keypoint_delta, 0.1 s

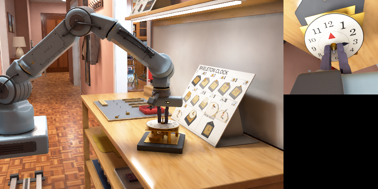R 72 291 1042, 1 100 0, 98 -1 -20, 13. Base. Camera 387, 0 19 98, 100 0 0

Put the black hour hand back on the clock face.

R500500500490500502510500498 B500500500
